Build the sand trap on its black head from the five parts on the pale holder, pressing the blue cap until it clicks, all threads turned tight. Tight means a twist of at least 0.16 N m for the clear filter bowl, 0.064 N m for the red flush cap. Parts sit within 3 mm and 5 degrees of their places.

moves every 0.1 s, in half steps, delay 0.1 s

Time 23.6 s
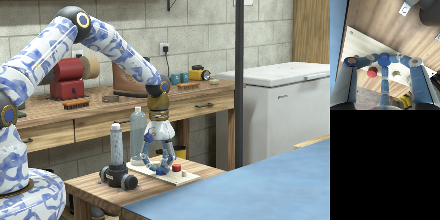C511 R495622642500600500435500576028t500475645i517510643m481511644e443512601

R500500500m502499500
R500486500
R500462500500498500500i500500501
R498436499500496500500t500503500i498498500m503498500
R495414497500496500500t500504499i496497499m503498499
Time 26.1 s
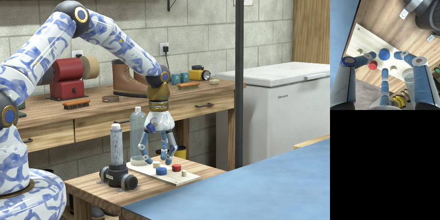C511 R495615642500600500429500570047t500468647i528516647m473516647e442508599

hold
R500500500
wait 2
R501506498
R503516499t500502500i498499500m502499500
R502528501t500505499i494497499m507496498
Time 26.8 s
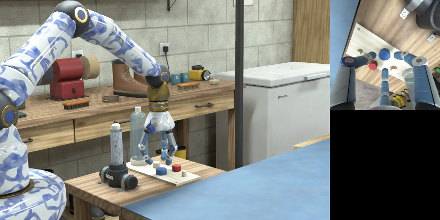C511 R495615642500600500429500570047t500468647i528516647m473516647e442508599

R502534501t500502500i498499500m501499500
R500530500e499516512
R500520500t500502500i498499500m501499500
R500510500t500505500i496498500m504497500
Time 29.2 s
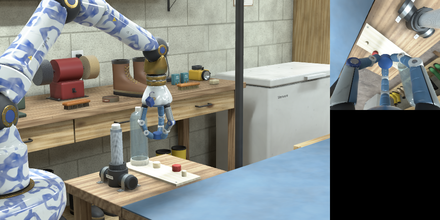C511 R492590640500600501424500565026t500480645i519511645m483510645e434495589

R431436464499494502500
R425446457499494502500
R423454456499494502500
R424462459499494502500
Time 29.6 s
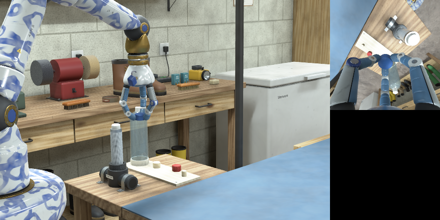C511 R480578633500600501422500562026t500480645i519511645m482510645e426485579

R437478465499494502500
R451496472
R471512486497496501500
R487518494t500526485i466481475m531480477
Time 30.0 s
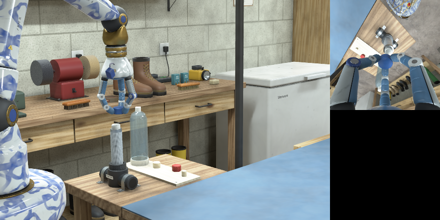C511 R465573625500600501419500559026t500480645i519511645m482510645e418478567

R497514498t500520489i472485482m525484484
R500504500499500502500t500520490i473485483m524485485
R500500500
hold
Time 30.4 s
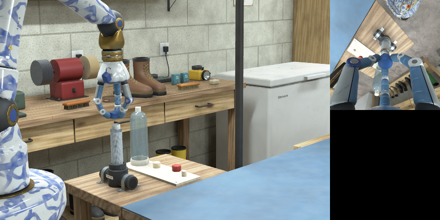C511 R465575625500600500419500558026t500479645i519511645m482510645e418478567

hold
hold
R500508500
R500516500
R500520500503506499500
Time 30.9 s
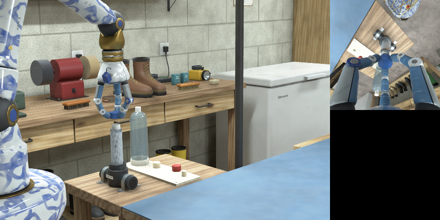C511 R465577625500600500419500558026t500479645i519511645m482510645e418479568

R500520500503512499500
R498518499500522500500
R498514499500530500500
R500512500500530500500
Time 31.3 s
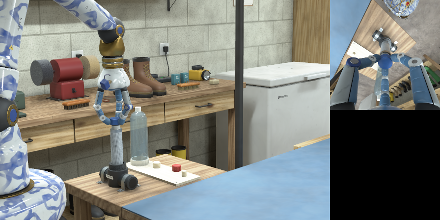C511 R464581625500600500424500565026t500479645i519511645m482510645e419479569

R501512498500526500500
R500508500500516500500
hold
hold
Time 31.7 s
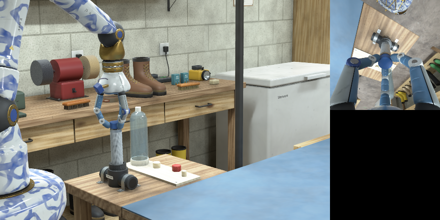C511 R464583625500600500438500578026t500479645i519511645m482510645e418480571

hold
R500506500
R500512500
R500514500e496504509
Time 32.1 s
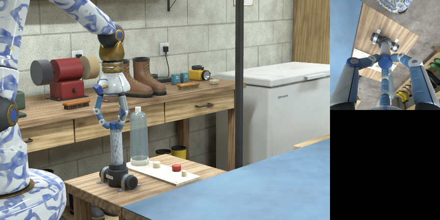C511 R464583625500600500438500578026t500479645i519511645m482510645e418480571

R500518500t500523488i470483480m528483481e497504512
Rt500526485i467481476m531481477
Rt500529482i465480473m535480472
R498508499
R498502499t500528483
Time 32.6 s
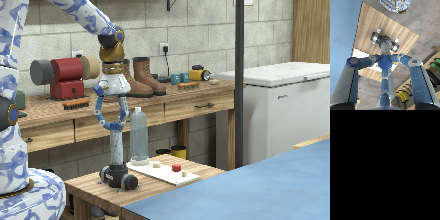C511 R464584625500600501438500578026t500480645i518511645m482510645e418480572

R500496500
R501490498
R501488498t500526485i467481476m532481476
R500492500t500520489i473485483m526484483
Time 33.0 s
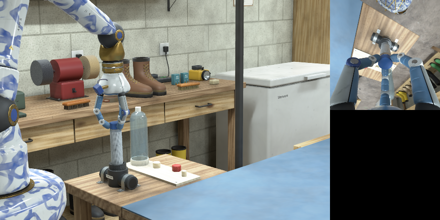C511 R464583625500600500438500578026t500480645i519511645m482511645e418480571

R500496500t500520490i474485484m525485484
hold
hold
hold
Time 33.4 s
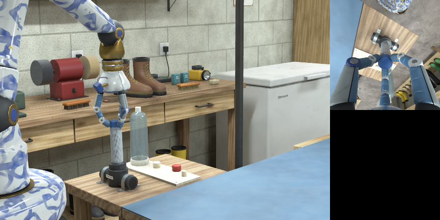C511 R464582625500600500438500578026t500479645i519511645m482510645e418479571

hold
R500502500
R500506500
R500508500
R500508500
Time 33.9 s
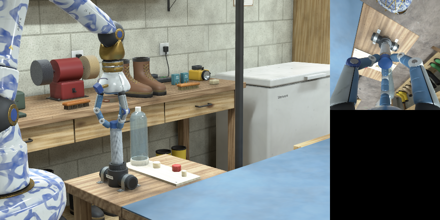C511 R464583625500600500438500578026t500479645i519511645m482510645e418480571

hold
hold
Rt500517492i478488488m521487488
R500498500t500506498i492496497m507495497
Rt500499500i501500500m499500500
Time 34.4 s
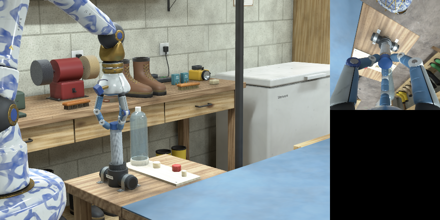C511 R464583625500600500438500578027t500479646i519511646m482510646e418480571

Rt500499500i501500500m499501500
Rt500499500i501501500m499501500
R500496500t500501499i499500499m501500499
R500488500t500498499i501501499m498501499
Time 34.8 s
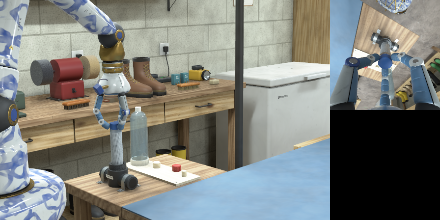C511 R464583625500600500438500578032t500477646i521512646m480512646e418480571

R501478506t500490500i508505500m491505500
R506466523t500482501i515509501m483509501
R514458548500498500500t500483501i515509501m484509501
R522464572i510506501m490506501
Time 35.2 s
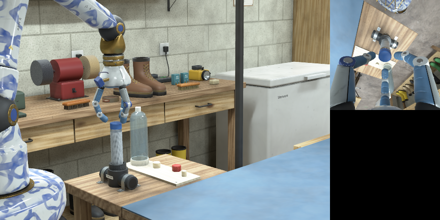C511 R465578628500600500437500578056t500464646i531518646m469518646e418479571

R526474587
R530480596500498500500
R529484598
R529488598
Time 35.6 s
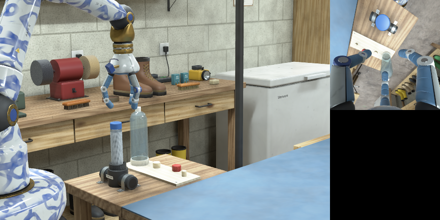C511 R472571650500600499436501577070t500457646i538522647m463522647e424489587

R529490598e532572574
R526504584503498499500
R519518565
R513524538
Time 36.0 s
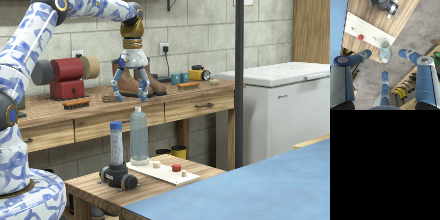C511 R477572668500600499436500576071t500457646i538522647m463522647e431504601

R506522516
R501514506
R499506502500498500500
hold
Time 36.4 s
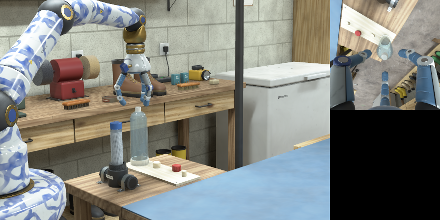C511 R477575670500600500435500576071t500457646i538522647m463522647e432507603

R500498500500500500500
R501498498
hold
hold
